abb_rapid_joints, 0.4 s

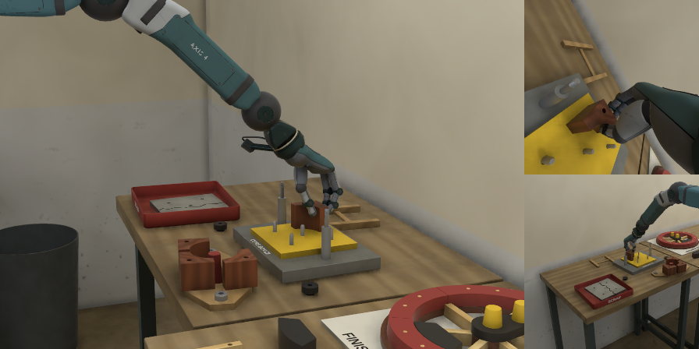R joints 25 79 55 6 -21, 734 -306 932, -2 -23 -97, 99 -14 1, 17, tips 15 32 124, 24 65 125, 6 63 124. Torso joints 848. Base. Camera -231 -1350 1361, 60 76 -24, 79 -62 0
MoveAbsJ [24.6,79.3,55.0,6.4,-21.2], vmax, fine, tool0;
g_MoveTo 17.3;
Set_thumb [15.0,31.5,123.7];
Set_index [23.5,65.2,125.4];
Set_middle [6.1,62.6,124.2];
Set_torso [847.8];
Set_base [0.0,0.0,0.0];

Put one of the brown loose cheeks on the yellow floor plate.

MoveAbsJ [24.6,79.2,55.1,6.5,-21.2], vmax, fine, tool0;
g_MoveTo 24.2;
Set_thumb [15.1,26.9,123.9];
Set_index [23.6,69.8,125.7];
Set_middle [5.9,67.0,124.5];
